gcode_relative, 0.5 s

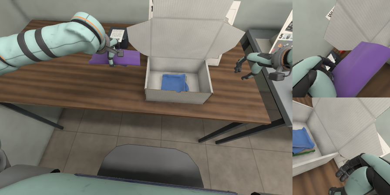R 466 -317 188, 0 0 -100, 92 38 0, 22, tips 13 22 104, 18 57 105, 4 57 105. L 491 169 200, 2 1 -100, -100 2 -2, 43, tips 14 -5 97, 12 -84 100, 6 -37 53. Base. Head 6 54. Camera 130 7 567, 47 6 -88, 10 -100 -1

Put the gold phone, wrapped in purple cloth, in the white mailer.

T1 G91 G1 X0.1 Y-0.3 Z-0.2 A0.0 B0.0 C0.0 S22.1
T2 G91 G1 X1.2 Y-40.3 Z8.4 A0.1 B0.1 C0.5 S27.9
